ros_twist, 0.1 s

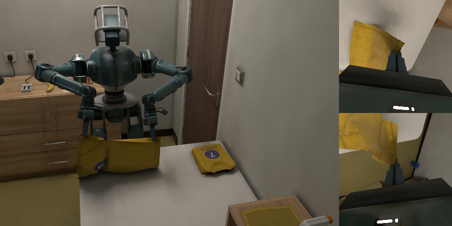R 607 -211 1097, 49 -19 -85, 87 22 45, 3. L 588 140 1008, 50 2 -87, 87 0 50, 3. Base. Camera 2067 -181 2077, -83 23 -51, 24 97 3

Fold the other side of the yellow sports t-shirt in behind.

right_twist: {linear: {x: 0.000, y: 0.000, z: 0.000}, angular: {x: 0.00, y: 0.00, z: 0.00}}
right_gripper: {position: 0.000}
left_twist: {linear: {x: 0.008, y: -0.002, z: 0.002}, angular: {x: 0.00, y: 0.00, z: 0.00}}
left_gripper: {position: 0.000}
cmd_vel: {linear: {x: 0.000, y: 0.000}, angular: {z: 0.00}}
